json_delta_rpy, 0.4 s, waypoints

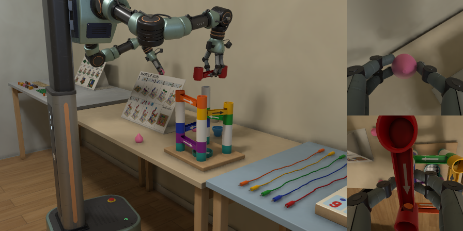R 432 -474 347, -3 21 -98, 12 -97 -21, 23, tips 0 -20 145, 12 20 147, -12 20 146. L 589 323 238, 46 -18 -87, -41 -91 -3, 32, tips 0 25 145, 12 -24 146, -12 -25 146. Base. Camera -423 -1730 566, 46 85 -26, 88 -47 -1

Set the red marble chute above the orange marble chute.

{"right": {"position": {"x": -9.4, "y": -7.9, "z": -0.5}, "rotation": {"roll": 0.5, "pitch": -0.7, "yaw": 0.0}, "grip": 0.06, "thumb": {"thumb_x": 0.0, "thumb_y": 10.9, "thumb_z": -4.1}, "index": {"index_x": 0.0, "index_y": -11.2, "index_z": -3.4}, "middle": {"middle_x": 0.0, "middle_y": -9.1, "middle_z": -3.0}}, "left": {"position": {"x": -7.1, "y": -6.8, "z": 6.8}, "rotation": {"roll": 0.5, "pitch": -0.5, "yaw": 0.0}, "grip": 0.14, "thumb": {"thumb_x": 0.0, "thumb_y": -11.4, "thumb_z": -3.2}, "index": {"index_x": 0.0, "index_y": 10.8, "index_z": -3.0}, "middle": {"middle_x": 0.0, "middle_y": 8.6, "middle_z": -2.6}}, "base": {"forward": -61.9, "left": -54.1, "turn_left": 0.0}}
